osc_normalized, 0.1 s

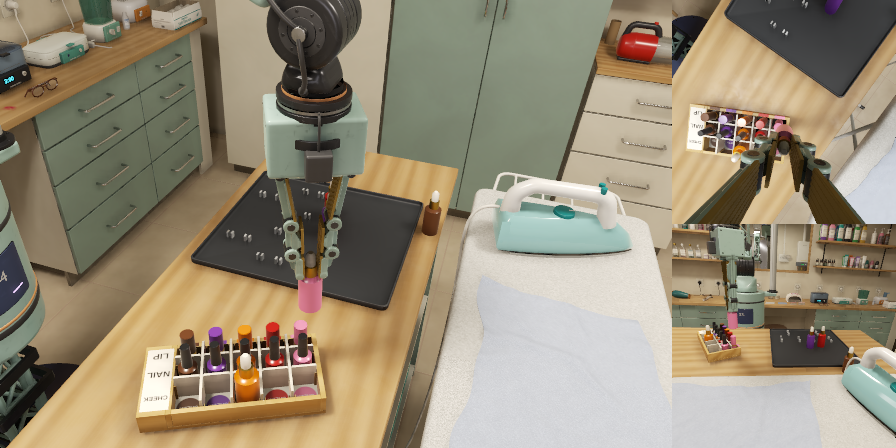R 753 19 219, 0 1 -100, 89 45 0, 20. Camera 956 -569 729, -22 78 -58, 95 30 4

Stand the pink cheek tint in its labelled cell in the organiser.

[0.031, -0.114, 0.022, 0.000, 0.000, 0.000, 0.84]
